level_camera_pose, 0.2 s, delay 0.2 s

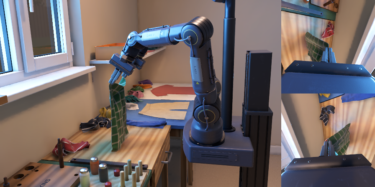R -93 235 1455, -55 82 14, 80 57 -20, 3. L -141 233 1269, -56 82 14, -80 -57 20, 2. Base. Camera 1353, -1 23 97, 100 4 0
R477559614445582514580557480003 L465558567444582514420443520002 B500500500

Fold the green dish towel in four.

R473557610449585513582553479005 L461557563449585513418447521005
